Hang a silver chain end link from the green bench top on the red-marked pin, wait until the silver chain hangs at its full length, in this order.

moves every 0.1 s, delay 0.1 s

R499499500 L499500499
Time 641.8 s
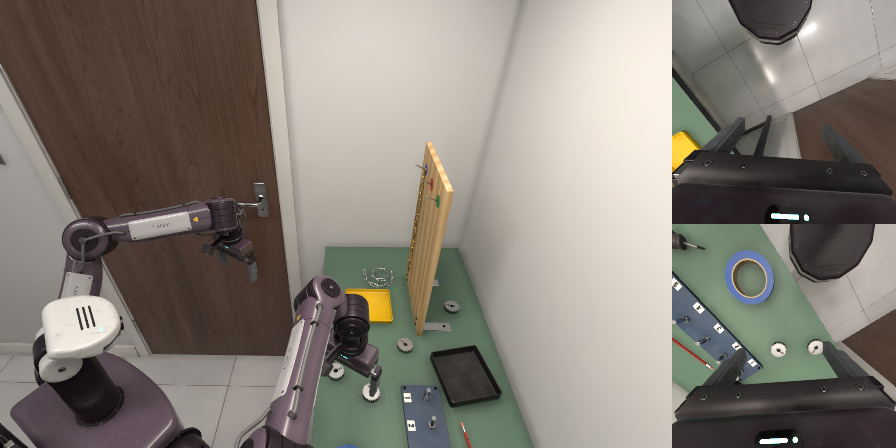C537 R508694364500600500416500554110e481628293 L428694450500600500416500554110e362629412

R499497499 L499498499
R498493499e501493502 L498493500e502494501
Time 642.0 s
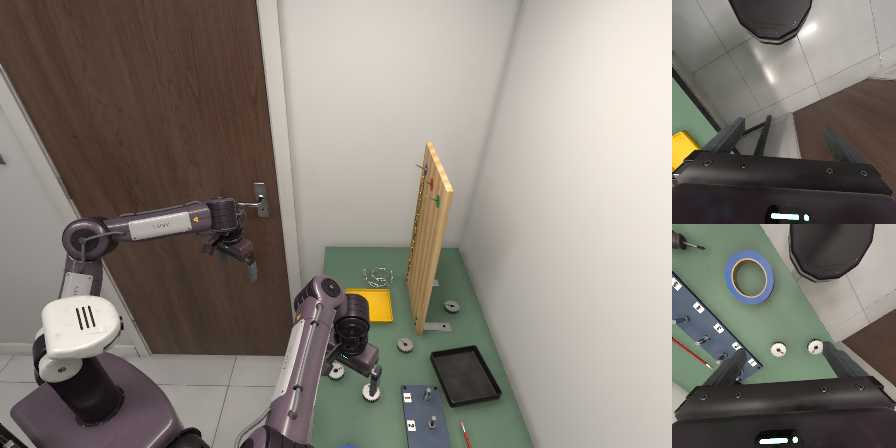C537 R508694364499600500416500554110e481628293 L428694450500600500416500554110e362629412

R498487500e501487502 L498487500e501487501
R498481500e501482503 L498481499e502483501
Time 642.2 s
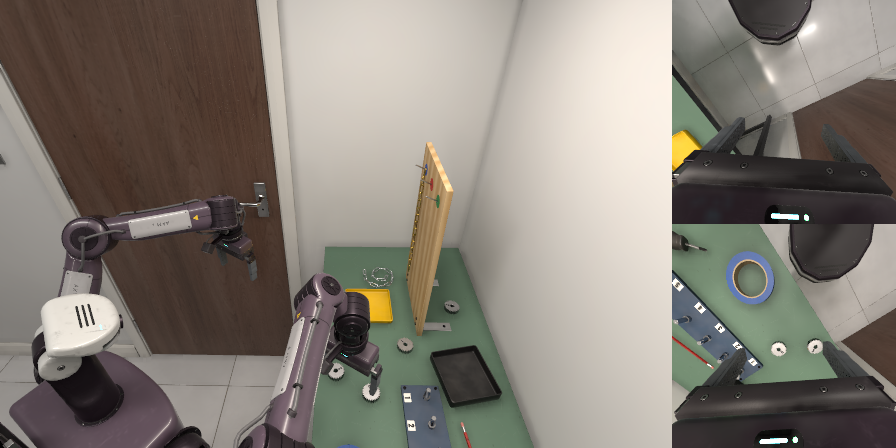C537 R508692364499600500416500554110e481627293 L428692450500600500416500554110e362628412

R499476499e499479504 L498476499e504481499
R499473499e497477504 L499474500e505479497
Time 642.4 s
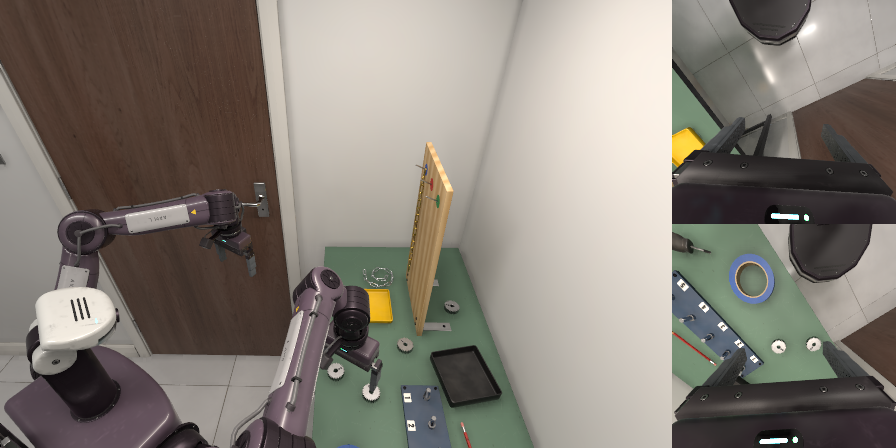C537 R508687364499600500416500554110e481623293 L428687450500600500416500554110e362624412

R499476500e499478504 L499477500e504480498
R499479500e501480503 L499479499e503481500
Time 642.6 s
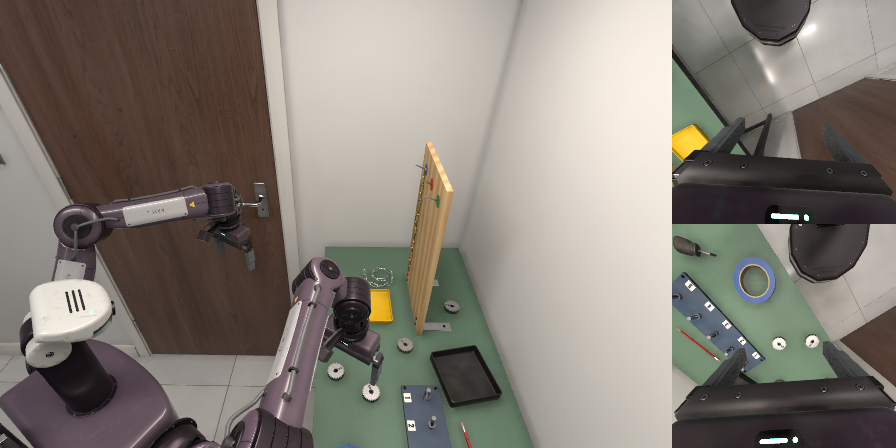C537 R508681364500600500416500554110e480618294 L428681450500600500416500554110e363619411

R499480500e501480502 L499480499e502481501
R498480499e501479502 L498480500e502481501
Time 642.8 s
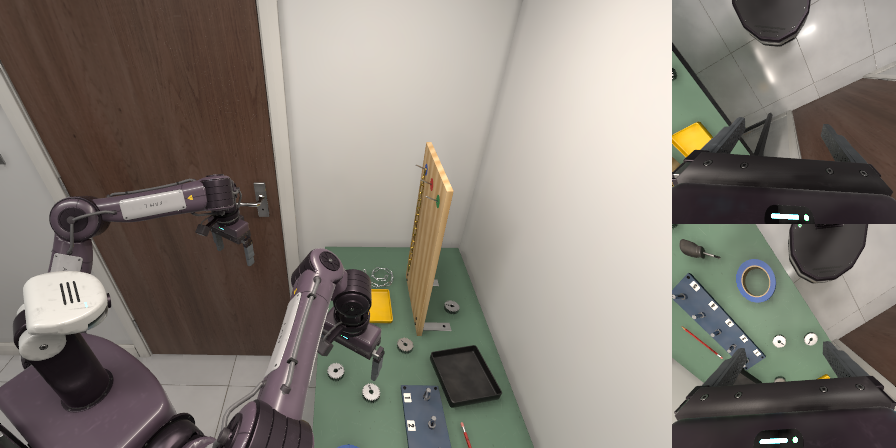C537 R508677364499600500416500554110e480613294 L428677450500600500416500554110e363615411

R498479499e501479502 L498480500e502481501
R499479500e501480503 L498480500e502481501
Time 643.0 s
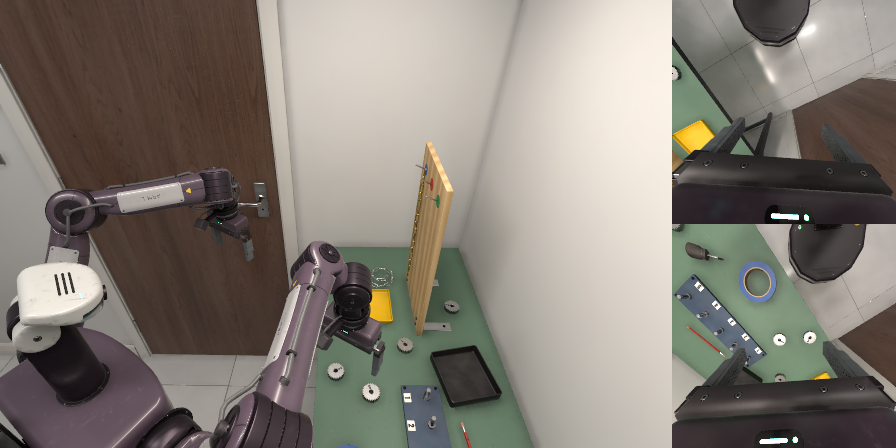C537 R508672364499600500416500554110e480608294 L428672450500600500416500554110e363610411

R499480500e501480503 L498480499e502481501
R498479500e500480503 L499479499e502481500
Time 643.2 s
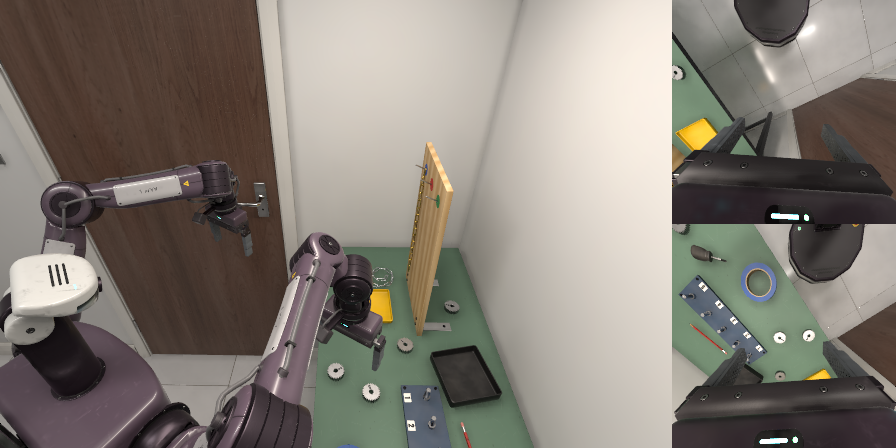C537 R508668364499600500416500554110e480604294 L428668450500600500416500554110e363605411

R498479499e500480503 L499479500e503481500
R499479499e501480503 L498480500e503481500
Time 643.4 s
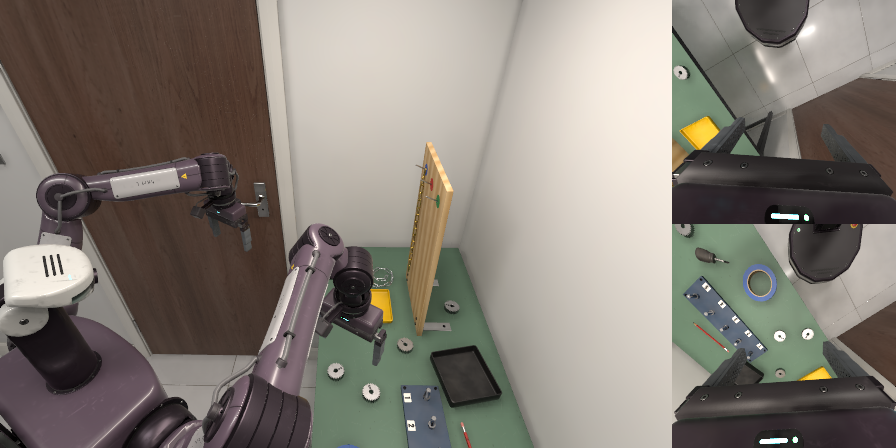C537 R508663364499600500416500554110e480599294 L428663450500600500416500554110e363601411

R499480499e501480503 L498481499e502481501
R498482500e502481502 L499482499e501482503
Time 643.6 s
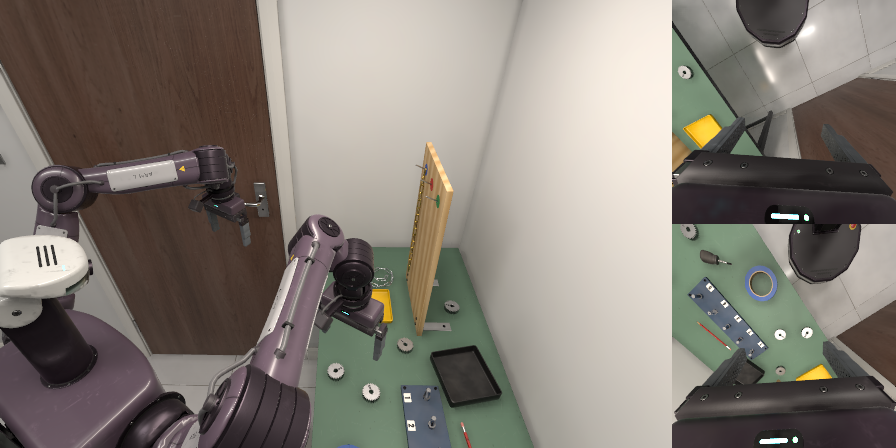C537 R508659364499600500416500554110e480595294 L428659450500600500416500554110e363596411

R498486500e504483501 L499486500e499483505
R498492500e504490502 L498493500e500490504
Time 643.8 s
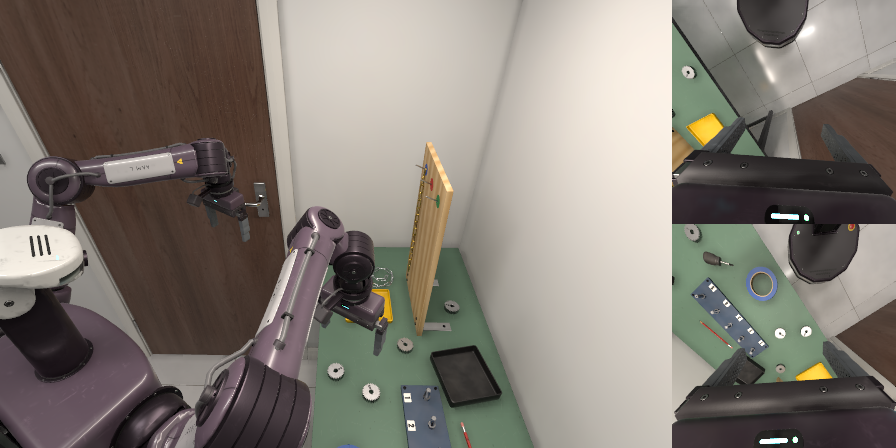C537 R508655364499600500416500554110e480590293 L428655450500600500416500554110e363592411

L498498499
hold
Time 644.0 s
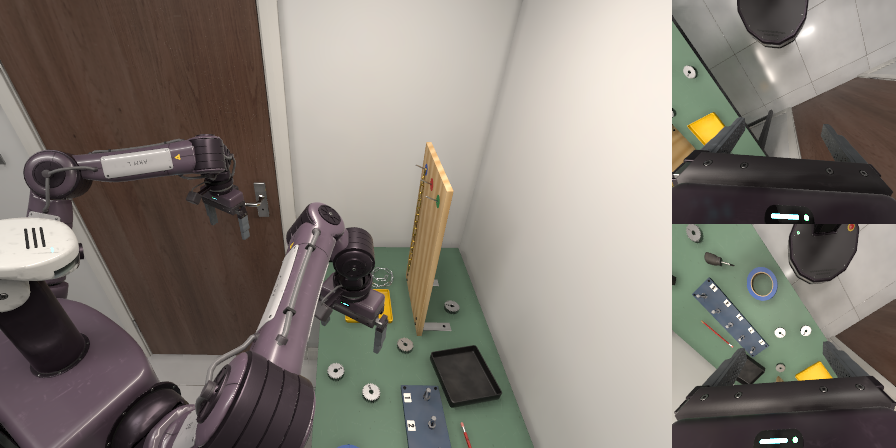C537 R508654364500600500416500554110e481588293 L428654450500600500416500554110e362589412

R499498499
hold
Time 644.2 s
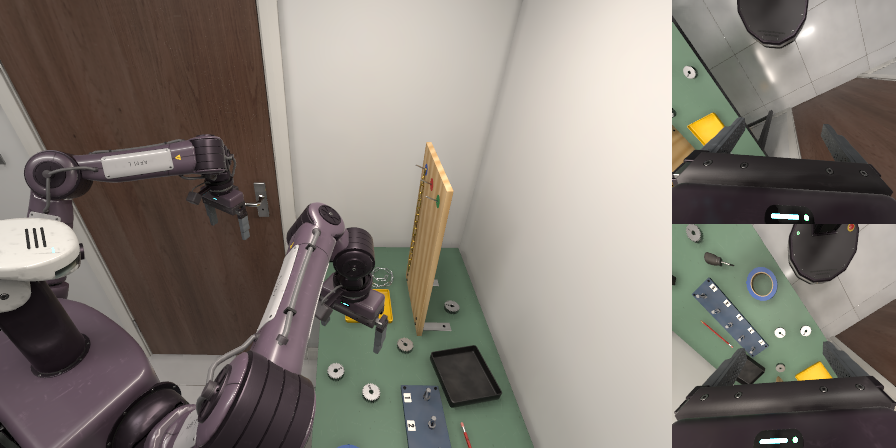C537 R508654364499600500416500554110e481588293 L428654450500600500416500554110e362589412

hold
B502499497
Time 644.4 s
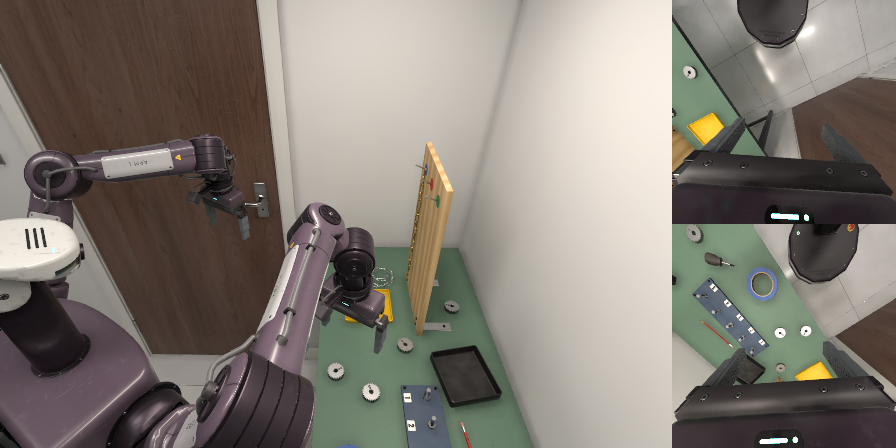C537 R508654364499600500416500554110e481588293 L428654450500600500416500554110e362589412

B509496487
B519492472
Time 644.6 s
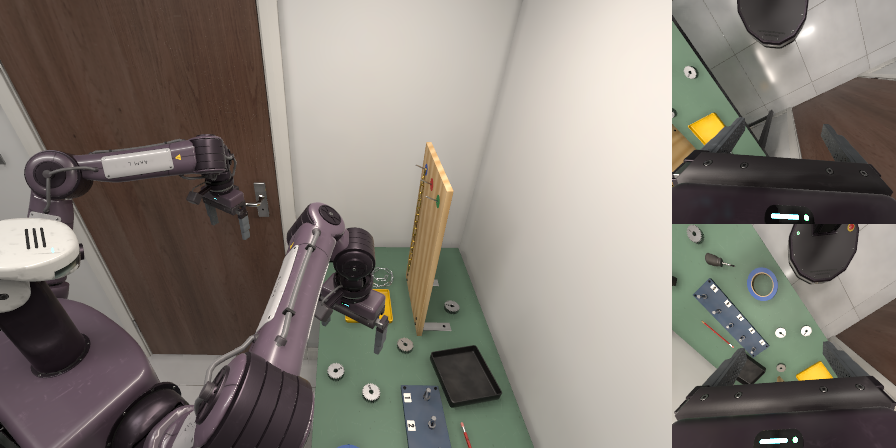C537 R509654363500600500416500555110e481588293 L429654450500600500416500555110e362589412

B528487459
B535483448
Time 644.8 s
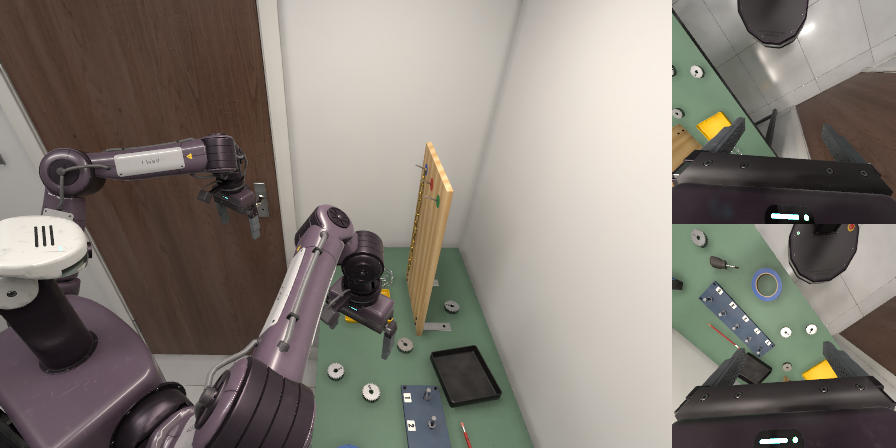C537 R514653360500600500419500559110e483588292 L439654451501600500419500559110e369589415

B540480440
B543478434
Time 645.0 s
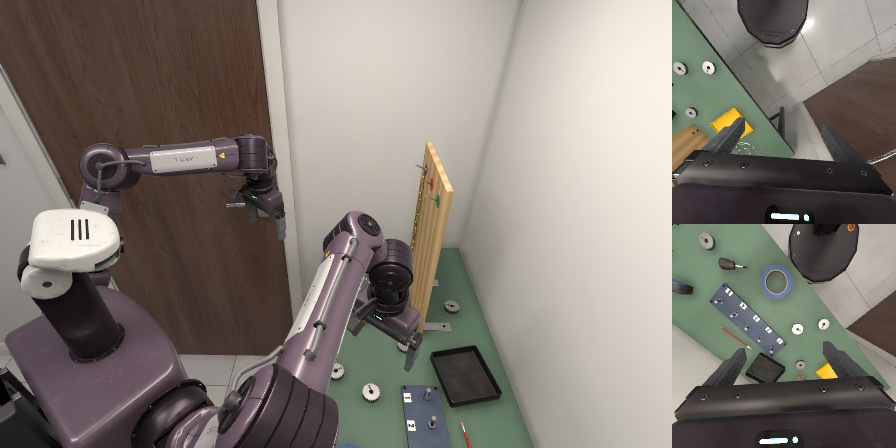C537 R526654354500600500425500566110e488588289 L459654451500600500425500566110e384590421

B545477431
B544477433
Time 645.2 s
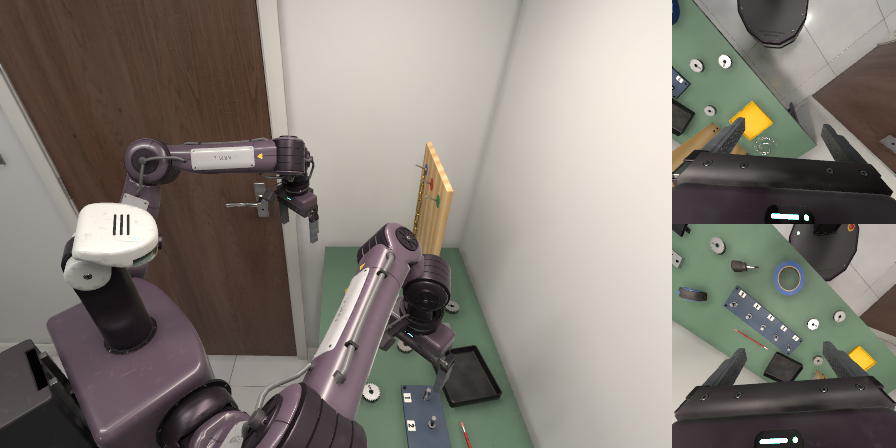C537 R538654344499600500432500573110e493588284 L482654448500600500432500573110e403589426

B541479437
B536481444
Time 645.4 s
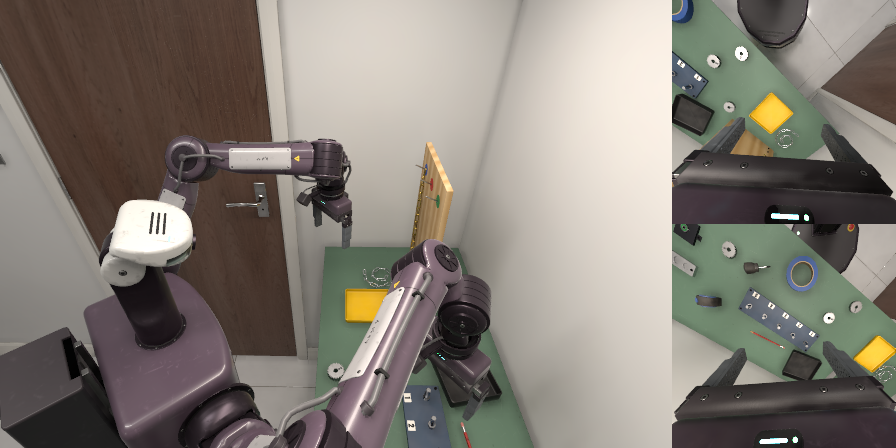C537 R549654333499600500440500580110e497588278 L503654442500600500440500580110e423589429

B530485454
B522490466
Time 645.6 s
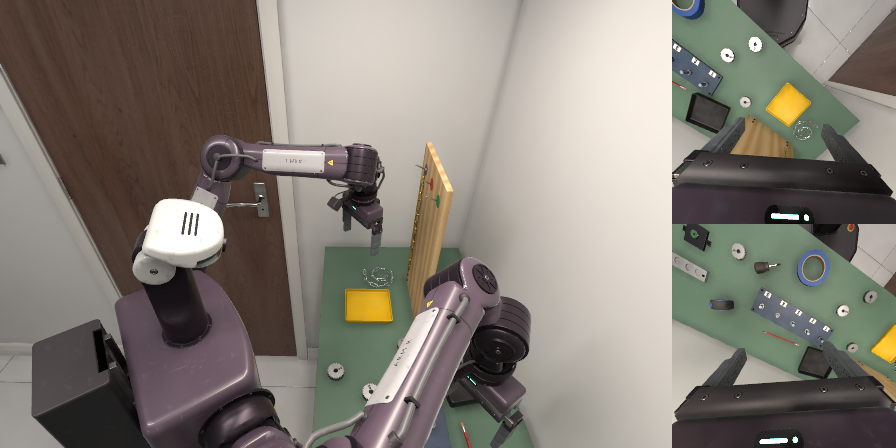C537 R557654324499600500447499585110e500588272 L521654436499600500447500585110e440589430

B513494479
hold
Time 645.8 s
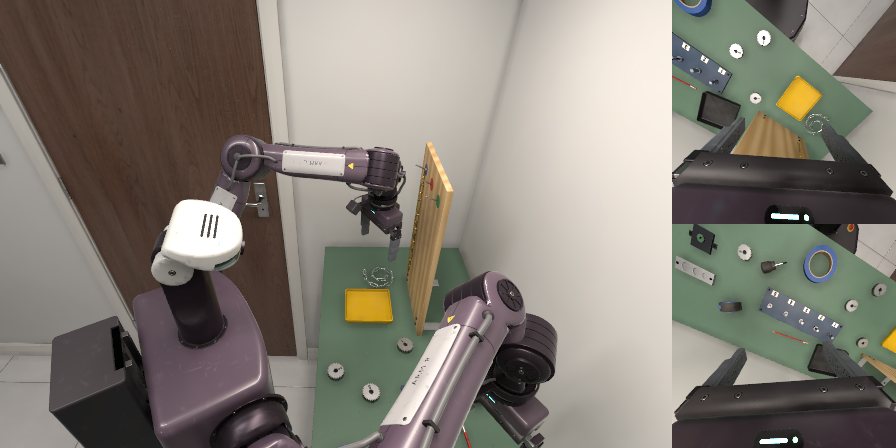C537 R560654318499600500451499587110e502588269 L530654432499600500451500587110e451589430

hold
hold
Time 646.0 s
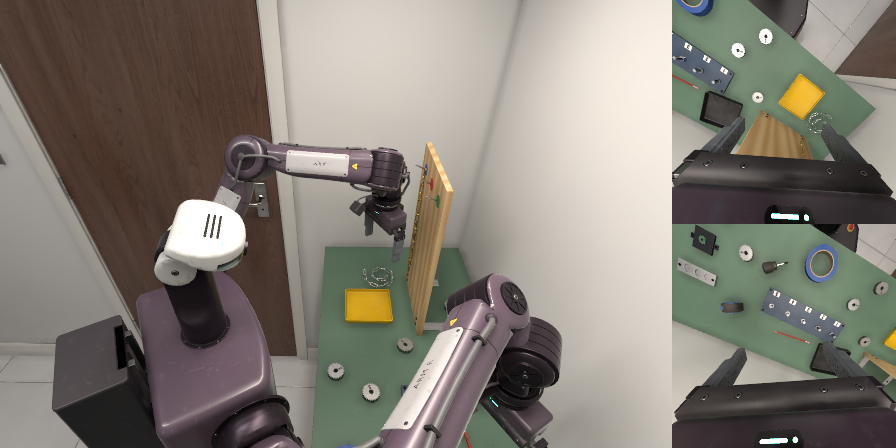C537 R560654318499600500452499588110e502588268 L530654432500600500451500587110e453589430

hold
hold
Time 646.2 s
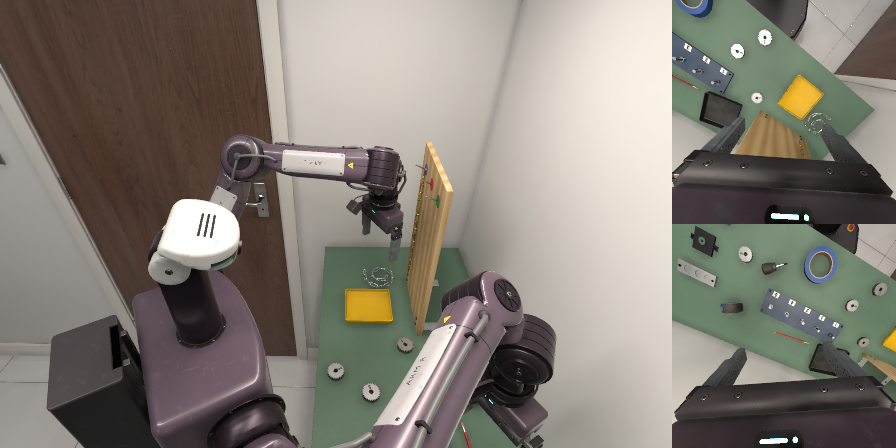C537 R559654318500600500451500587110e502588268 L529654432500600500451500587110e453589430

hold
hold
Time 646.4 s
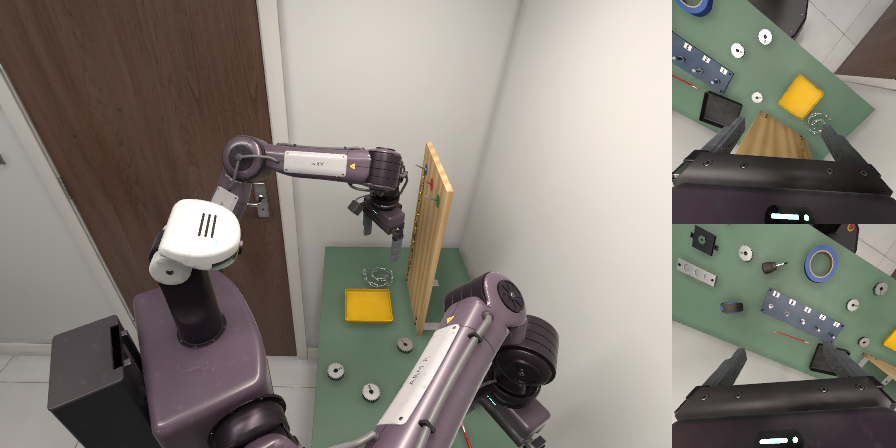C537 R560654318499600500452500587110e503588269 L530654432500600500451500587110e454589430

hold
hold
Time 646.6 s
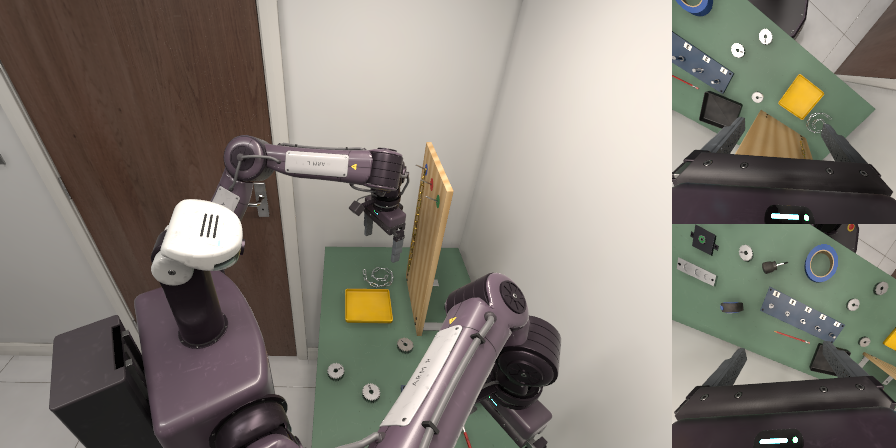C537 R560654318499600500452500587110e503588269 L530654432500600500451500587110e454589430

hold
L499503503500499500486
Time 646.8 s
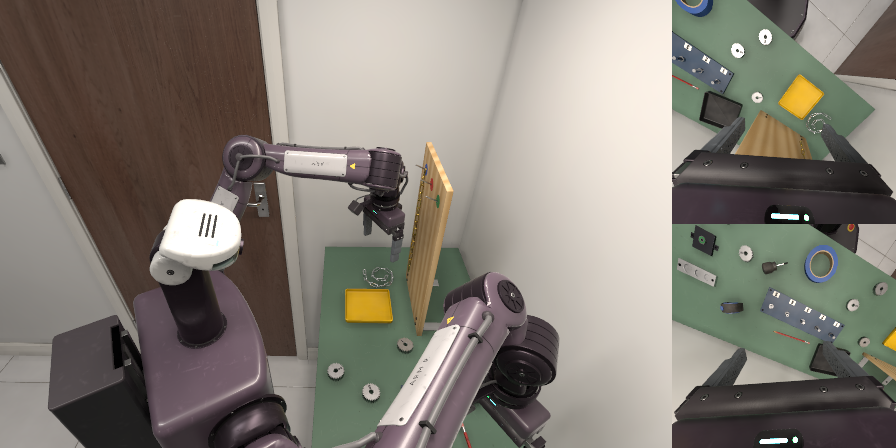C537 R560654318500600500452500587110e503588268 L530654432500600500451500587110e454589430

L499508507500497500473e501502503
L498515514500494500500e498502506
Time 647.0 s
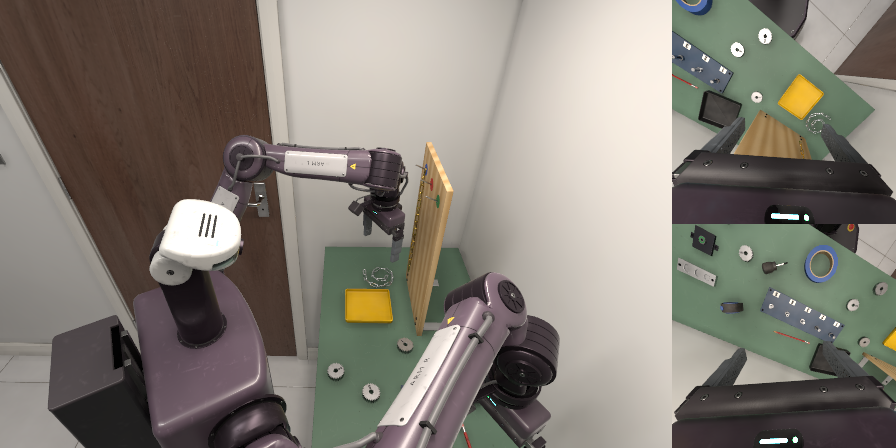C537 R560654318500600500452500587110e503588268 L530655433500600500450500587110e454589430

L497521520500491500462e499506512
L497528527500488500500e501513520
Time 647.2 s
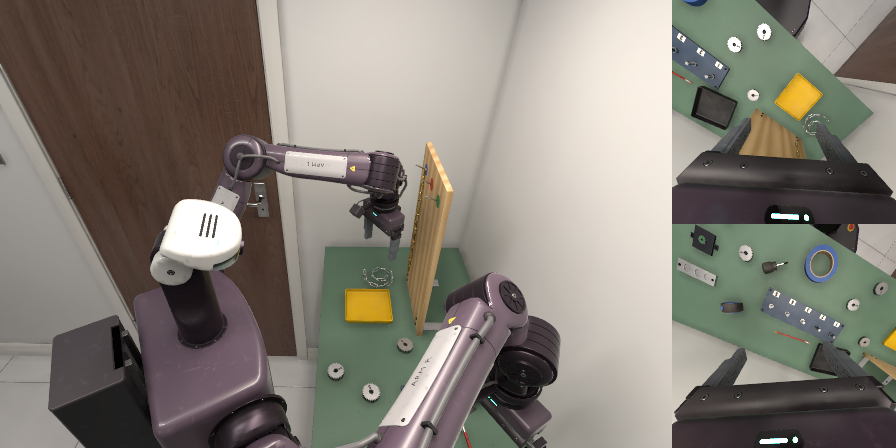C537 R560654318499600500452500587110e503588268 L530659436499600500446500584086e453590431

L498534533500485499477e503518525
L498538536500484499500e503520525
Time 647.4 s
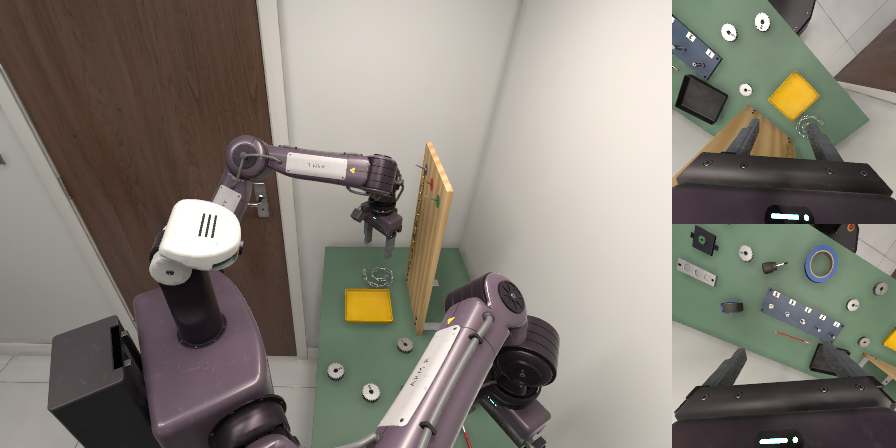C537 R560654318500600500452500587110e503588268 L530666443500600500437500578062e453592436

L497540537500484500486
L497539536500483500500
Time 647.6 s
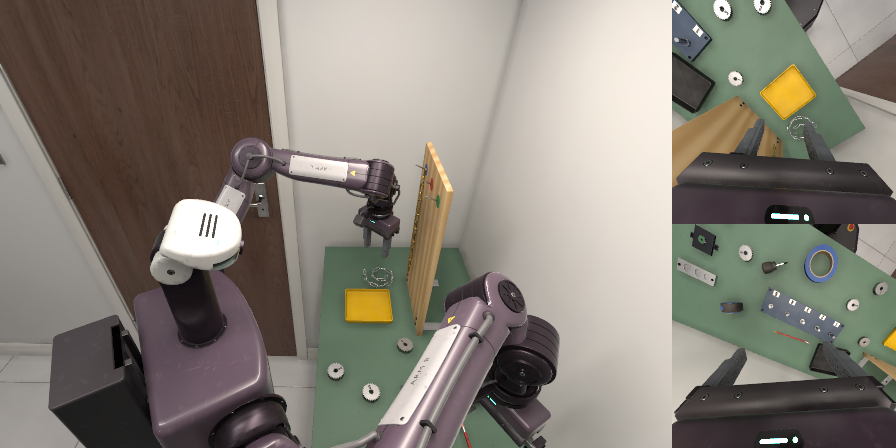C537 R560654318499600500452500587110e503588269 L530675451500600500428500569049e453596441

L498539536500483499486
L498539536501484499500e507531523
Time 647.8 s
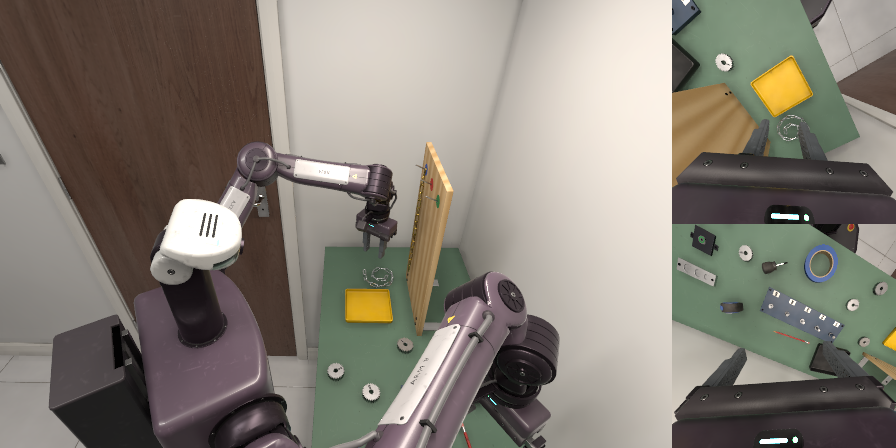C537 R560654318500600500452500587110e503588268 L529684459499600499419500559035e454602447

L497539536501484500500e508533521
L497539536500483500500e509534517
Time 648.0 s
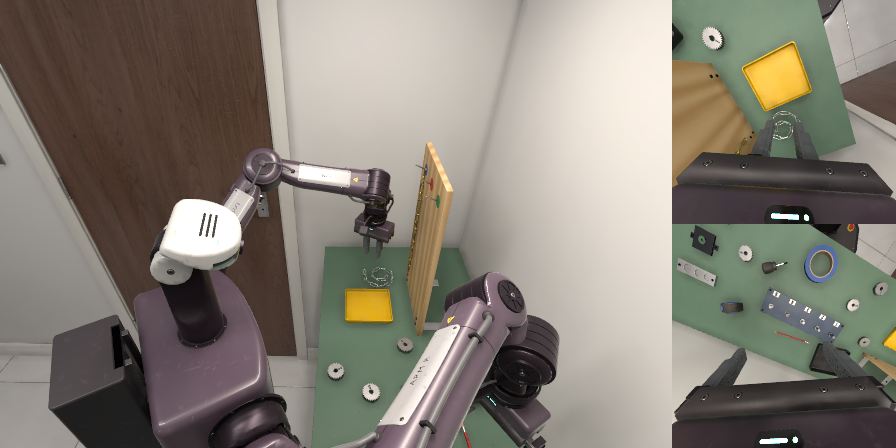C537 R560654318500600500452500587110e503588268 L529693468500600500412500548028e455608452

L498539536500483499500e510535514
L498540536501484499500e511535511
